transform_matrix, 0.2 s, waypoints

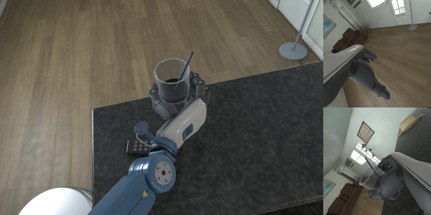R 434 -661 155, 81 58 -9, 58 -81 0, 86, tips 21 14 176, 30 121 178, 5 121 178, -18 120 173, -39 118 155. L 759 -7 232, 0 0 -100, -100 0 0, 136, tips 21 16 175, 30 -149 177, 6 -149 178, -18 -150 173, -40 -147 146. Camera -19 -854 678, 54 29 -79, 35 -93 -11
right matrix: 0.076 0.580 0.811 0.434 0.049 -0.815 0.577 -0.661 0.996 -0.004 -0.090 0.155; gripper: 0.086; thumb: 0.021 0.014 0.176; index: 0.030 0.121 0.178; middle: 0.005 0.121 0.178; ring: -0.018 0.120 0.173; little: -0.039 0.118 0.155
left matrix: 0.000 -1.000 -0.002 0.759 -1.000 0.000 0.002 -0.007 -0.002 0.002 -1.000 0.232; gripper: 0.136; thumb: 0.021 0.016 0.175; index: 0.030 -0.149 0.177; middle: 0.006 -0.149 0.178; ring: -0.018 -0.150 0.173; little: -0.040 -0.147 0.146

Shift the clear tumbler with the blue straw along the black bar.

right matrix: 0.076 0.577 0.813 0.447 0.048 -0.817 0.575 -0.697 0.996 -0.004 -0.090 0.156; gripper: 0.072; thumb: 0.023 0.028 0.175; index: 0.030 0.114 0.178; middle: 0.006 0.116 0.178; ring: -0.018 0.119 0.173
left matrix: 0.000 -1.000 -0.001 0.759 -1.000 0.000 0.001 -0.007 -0.001 0.001 -1.000 0.232
